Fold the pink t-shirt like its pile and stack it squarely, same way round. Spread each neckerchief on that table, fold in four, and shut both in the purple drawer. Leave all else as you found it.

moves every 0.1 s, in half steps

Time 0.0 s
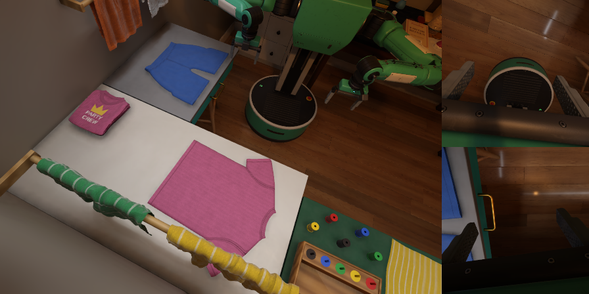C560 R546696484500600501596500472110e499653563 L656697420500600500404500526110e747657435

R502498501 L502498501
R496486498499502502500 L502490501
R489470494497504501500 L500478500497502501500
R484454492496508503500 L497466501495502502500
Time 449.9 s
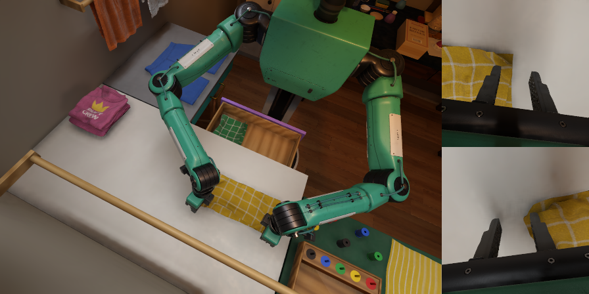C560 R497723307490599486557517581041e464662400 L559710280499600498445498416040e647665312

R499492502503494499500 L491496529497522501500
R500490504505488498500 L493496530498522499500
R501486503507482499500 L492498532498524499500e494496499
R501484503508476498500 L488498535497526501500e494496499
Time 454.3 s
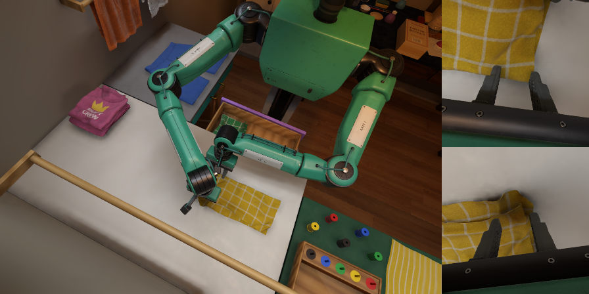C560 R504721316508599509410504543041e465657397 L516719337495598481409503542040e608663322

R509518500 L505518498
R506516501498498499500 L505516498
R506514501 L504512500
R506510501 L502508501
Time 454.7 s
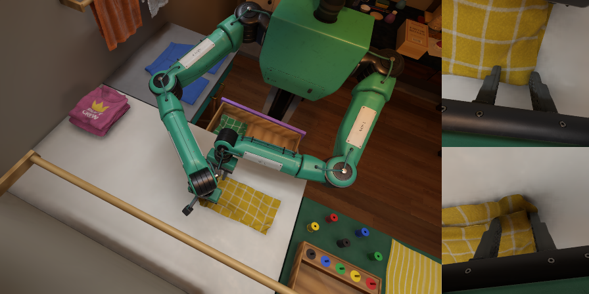C560 R505724316509599509409505542041e465659397 L517723337495598481409504542040e609665322

R504504500 L502504501
R502500501
hold
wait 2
R502500501 L503500499
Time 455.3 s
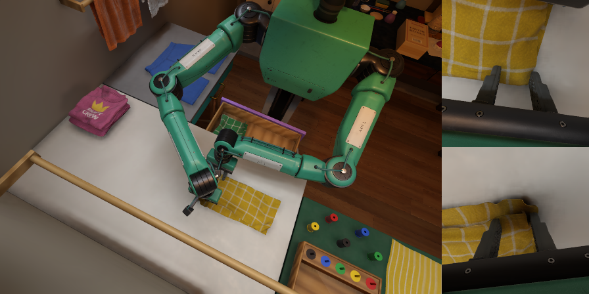C560 R506725316509599509409505542041e466660397 L517723337495598481409504542040e609666322

R504504502 L503502499
R504506502 L502504501
R504506502 L503506499
hold
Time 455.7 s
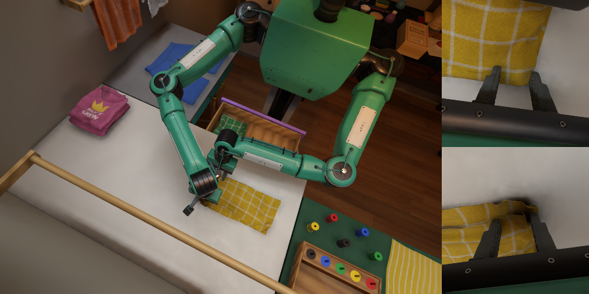C560 R506725316508599508409504542041e466660396 L517724337494598481409503542040e609666322

hold
hold
R504506500500502500490 L503506499498500499490
R507506499 L506506497
R509506500501500498500 L509506496
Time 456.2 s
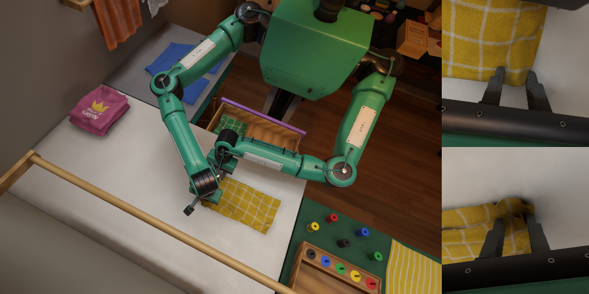C560 R506725315508599508410504543031e466660396 L517724336494598480410503542030e609666322

R507506499501498498497 L508506498501500498497
hold
hold
R504506502
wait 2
R506506501501500498490 L507504499498500499490
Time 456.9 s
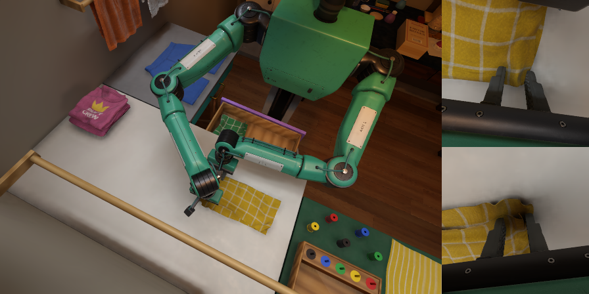C560 R506725315508599509409504542028e467660396 L517724336494598481410503542027e610666322

R509506500 L508506498498500499490
R510504498 L509506496
hold
hold
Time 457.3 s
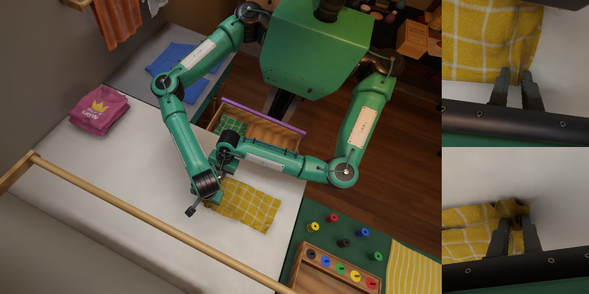C560 R507725315508599509409504542018e467660395 L518724336494598480410503542018e610666322

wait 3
R504506500500500500491 L504506500501500498491
R507506499500500500491 L507506499501500498491
L508504498
R504506500500500500503 L507504499498500499504
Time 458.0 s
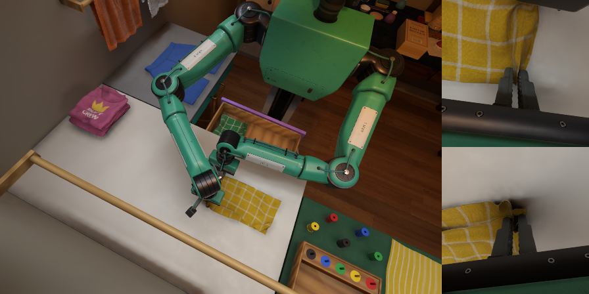C560 R508725315508599509409504542009e467660395 L519724336494598481410503542008e611666321

hold
hold
hold
hold
R504504502498500499494 L504506500501500498494
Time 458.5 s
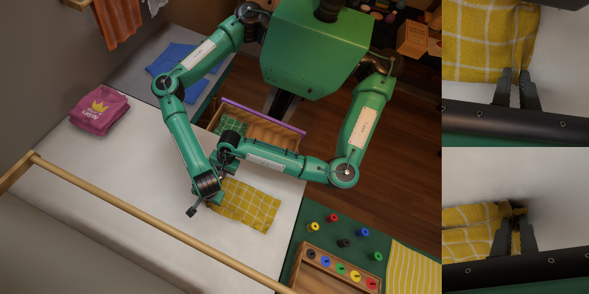C560 R508725315508599509409504542012e467660395 L519724335494598480410504542013e611666321

R506506501498500499494 L505506498501500498494
hold
L504506500500500500500
R504506500
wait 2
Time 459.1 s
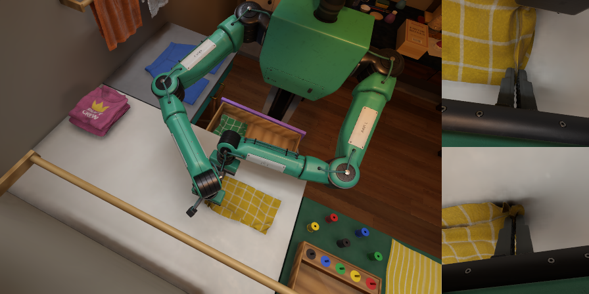C560 R508726315508599508409504542004e467660395 L519724335495598480410503542005e611666321

hold
R505498498503500499500 L508498498
R511490497 L511492497
R514480496502500501500 L514486496
R514474496 L515478497500500500495
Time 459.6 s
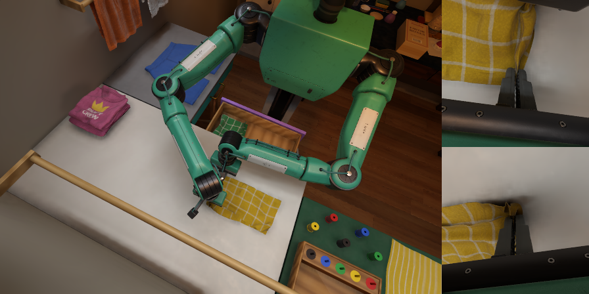C560 R510724314509599510409504542003e468659393 L521722334495598481409504542004e613666320

R517472493501500503500 L519474494501500503500
R523472492503500504500 L523474492
R526470489503500504500 L527472487501500503500
R529470488503500504500 L529468488503500504500
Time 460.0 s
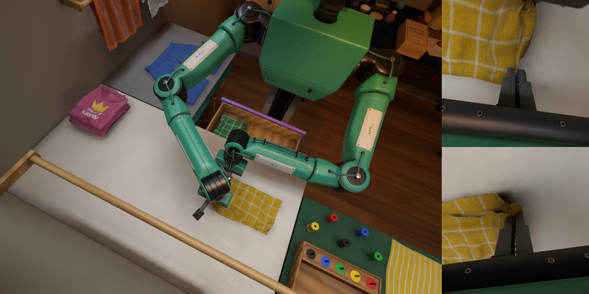C560 R514718312507599511409501542003e471656390 L525717332493598481410502543003e618664317

R533468486502500505500 L533468486504500505500
R533466486502500505500 L533468486504500505500
R533466486502500505500 L534466484502500505500e541484483
R533466486502500505500 L533466486502500505500e541482483
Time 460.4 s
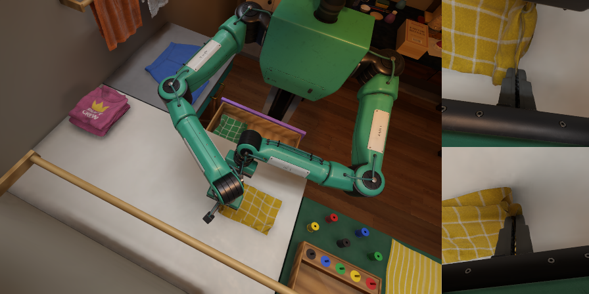C560 R520711308503599513409497542003e476653384 L532710329489598483410498543003e627661314

R535464485502500505500 L534464484503500506500
R535466485503500506500 L535466485503500506500
R534470484502500508500 L535470485503500506500
R535476485502500508500 L534476484503498506500
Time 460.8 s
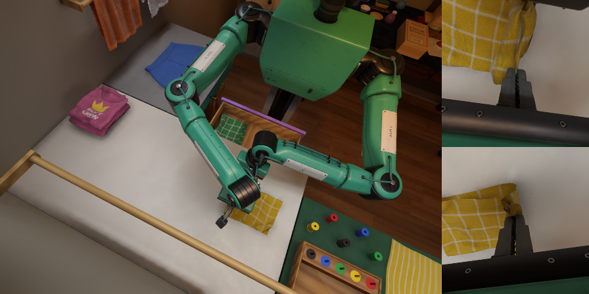C560 R528704304498599515410492542003e483648377 L539703325484598485410492543003e637659311

R534488487503500506500 L534488484503498506500
R533500486503500506500 L533502486503500506500
R531512485502500508500 L533514486503500506500
R530520486502500508500 L533520486503500506500
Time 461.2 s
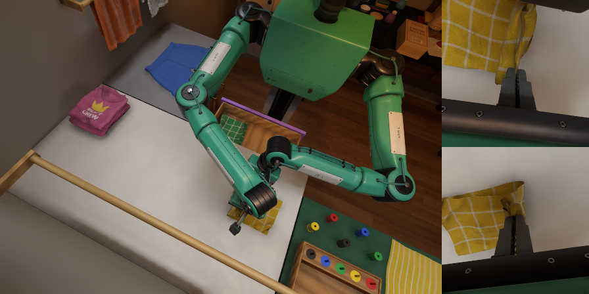C560 R534703301494598517410487542003e492647372 L546702322480597487410487542003e647660310

R530526486503500506500 L530526486503500506500
R530528486502500505500 L529530488503500506500
R529526488502500505500 L527528487503500506500
R526524489502500505500 L527524487502500505500
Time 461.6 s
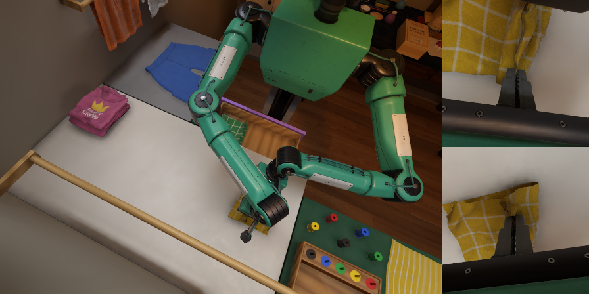C560 R542710298488597520411481541003e502649367 L553709318475596490411481541003e658664311

R525522491500500504500 L526522489502500505500e537506506
R523522492500500504500 L524522490502500505500
R521520491500500504500 L521520491503500504500
R521520491501500503500 L520518492503500504500
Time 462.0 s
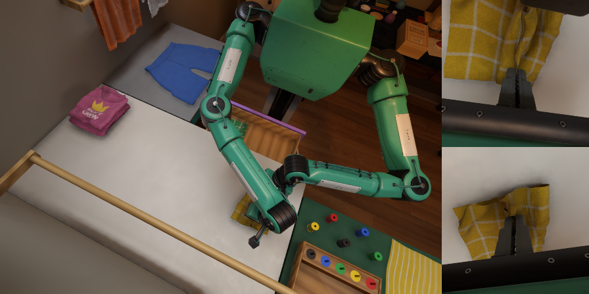C560 R546715295485597521412478541003e511650365 L558714316472596491412478541003e666665313

R520518492501500503500 L520518492
R517516493501500503500 L517516493501500503500
R511508497 L511508497
hold
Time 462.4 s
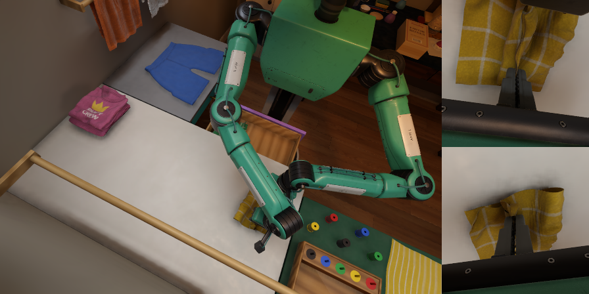C560 R551719293483596522412475541003e518652363 L562717313470595493412475541003e671667314

hold
hold
hold
hold
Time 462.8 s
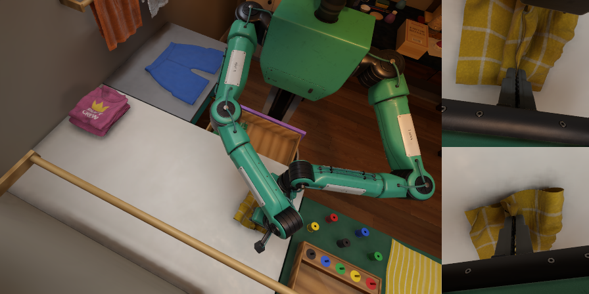C560 R550719293483596522412476541003e517652363 L562717313470595492412476541003e671667314

R504496502 L504498500
R506496501498500499500 L508496498498500499500
R508496498497500496500 L510496494497500496500
R508498498497500496500 L511498492497500496500
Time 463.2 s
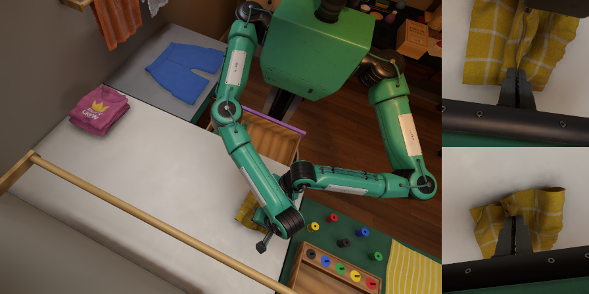C560 R552719292485597521412477541003e518651363 L564717312471595491412477541003e672666314

R510502498497498496500 L511502492497500496500
R513506498498498495500 L513504493498500495500
R511508497498500495500 L510508494498500495500
R507508499497500496500 L509510496497500496500
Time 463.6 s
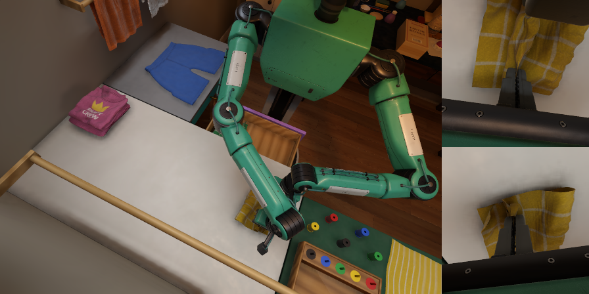C560 R554720291488597519411481541003e520652363 L567719310475596490411481541003e673666314

R504506502497500496500 L504506500
R501500503 L501500503498500499500
hold
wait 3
L496498503
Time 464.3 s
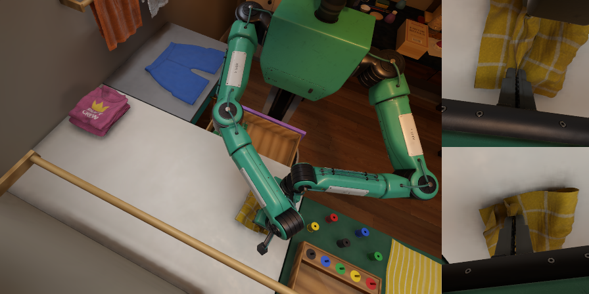C560 R555721291489598519411482541003e519653363 L567720310475596489411482542003e673666314

R498498504
hold
hold
hold
R498496504499500497540 L498496504499500497540
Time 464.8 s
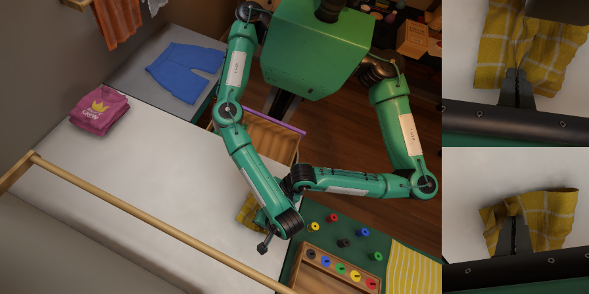C560 R555721291489598519411482541003e519653363 L567720310475596489411482542003e673666314

R495494504497500494540 L498496504497500494540
R495494504495500493539 L498496504496500491533
R495494504495500493500 L498494504496500491500
R496494503496500491500 L500494504496500491500
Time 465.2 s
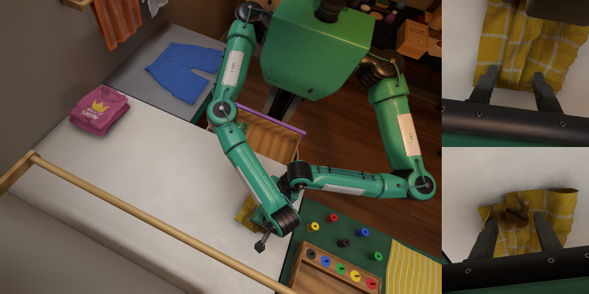C560 R554720291494599516410488542051e514653365 L566719310481597487410488542051e669665313

R496492503495502488500 L500496504495500488500
R498492504495500488500 L500496504495500488500
R495494504496500491500 L498494504494500490500
R496496503496500491500 L498494504496500491500
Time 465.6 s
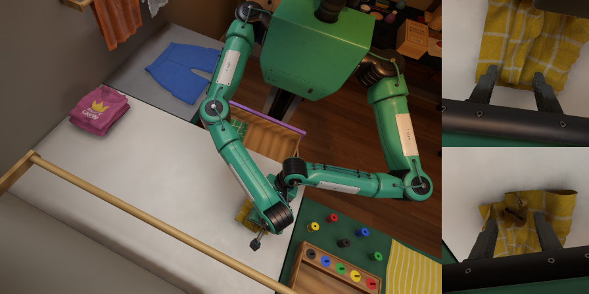C560 R553719291501599513409496542051e509654366 L566718311488598483409497542051e665664312

R496496503497500494500 L500496504498500492500
R498496504497500496500
hold
hold
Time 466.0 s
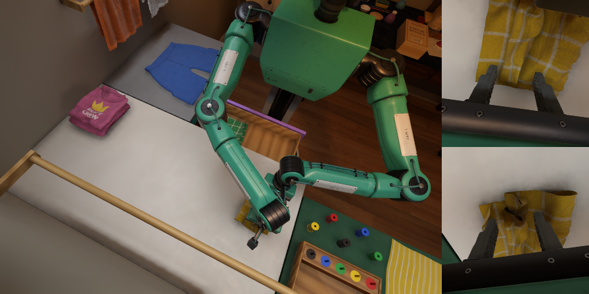C560 R553719291505599511409500542051e506655367 L567718311492598482409500542051e663663312

R499498502
hold
R502502505 L499502502
R503508506 L500506500499500502500
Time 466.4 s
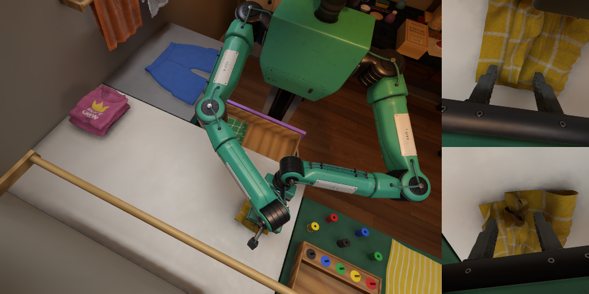C560 R554719292505599511409500542051e507655367 L566718311492598482409500542051e663664312

R505512507 L500510500e503500499
R507512508502500501500 L502510501
R506512510 L501510498501500503500
R504512509 L501510498
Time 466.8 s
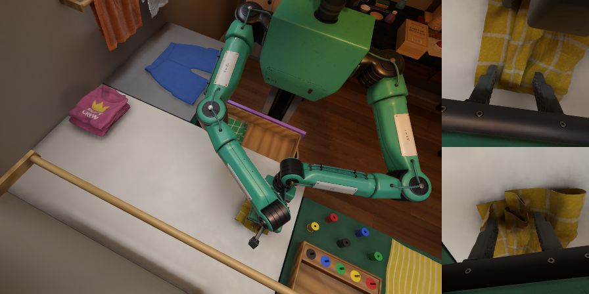C560 R555722293504599512409499542051e507657367 L567721311490598483409499542051e664664312

R505510507499500502500 L501510498
R505508507 L500508500
hold
L499500502
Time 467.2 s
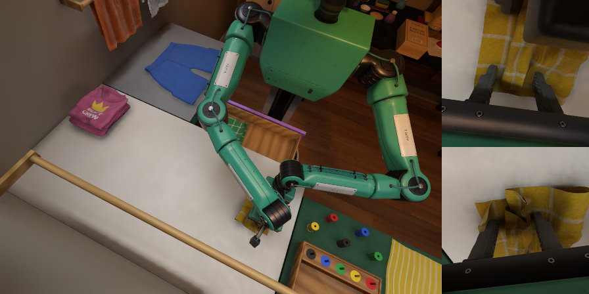C560 R556724294503599511409498542051e508658368 L567723310490598483409498542051e664665312

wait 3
R499500502 L499500502
R499502502
R500502504 L499500502
R500502504 L499500502
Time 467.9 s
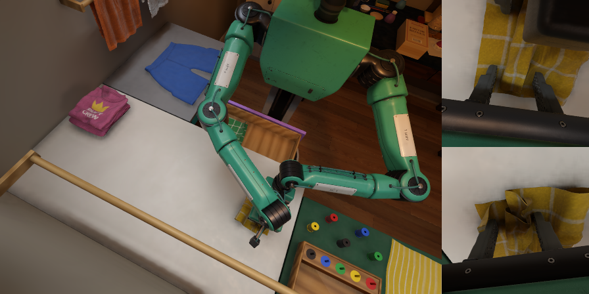C560 R556725294503599511409498542051e508658368 L567723310490598483409498542051e664665312

L499502502
R501500503
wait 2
R498500504
hold
R498500504500500500510 L499500502499500502513
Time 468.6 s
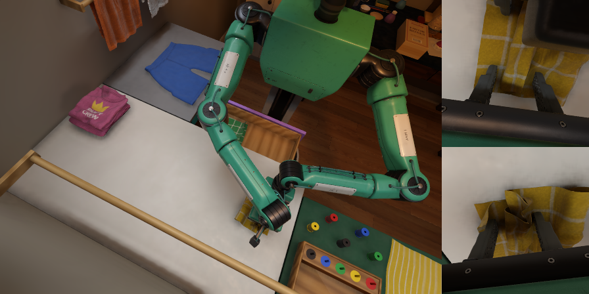C560 R556725294503599511409498542051e508658368 L567724310490598483409498542051e664665312

R495500504 L494500503
R492500507 L490502506500500500500
R493500505 L492502507
hold
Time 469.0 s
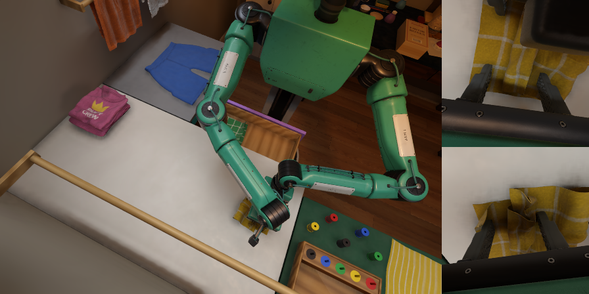C560 R555725294503599511409498542061e507659368 L566724310490598482409498542064e663666312

hold
hold
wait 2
R495500504500500500510 L494500506502500501513
R490500506 L489500508
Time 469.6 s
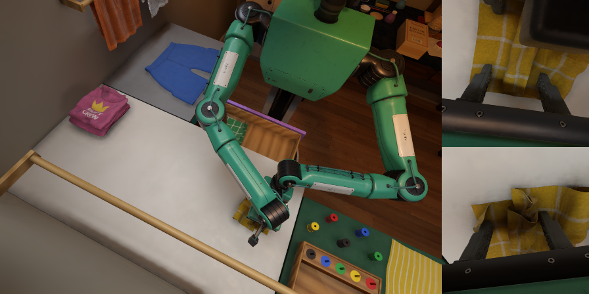C560 R554725294503599511409498542070e506659368 L565723311490598483409498542064e663666312

R490500506 L489502508
hold
hold
hold
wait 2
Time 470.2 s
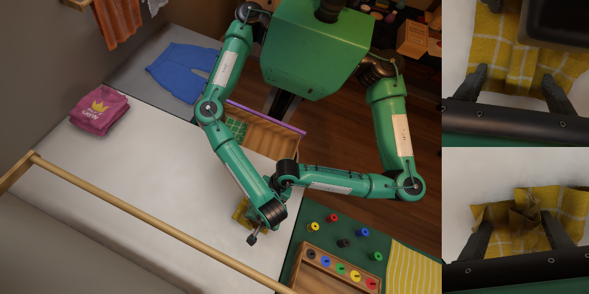C560 R554725295503599511409498542071e505659369 L564723311490598483409498542076e661666312

hold
R493496505499500497490 L492498507497502496490
R485492508498500495490 L485494510497502494490
R486488506496502491490 L485490510496500491490
